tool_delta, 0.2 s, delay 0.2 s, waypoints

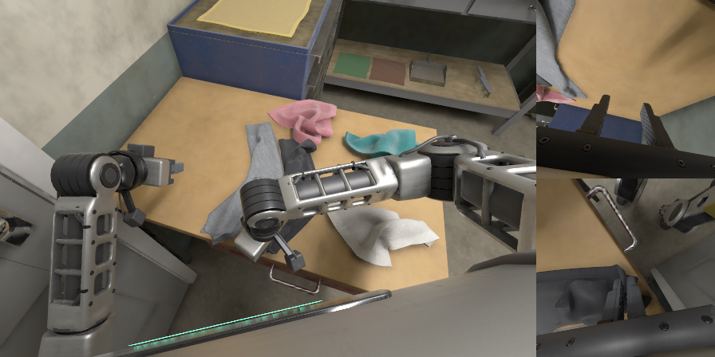R -8 526 160, 0 100 0, -62 0 -78, 6. L -227 434 313, 10 77 63, -99 0 16, 46. Base. Head -12 57. Camera 1340, 0 84 54, 100 0 0

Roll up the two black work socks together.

R501501504500500500495 L500500500500500501500 B500500500 E501500
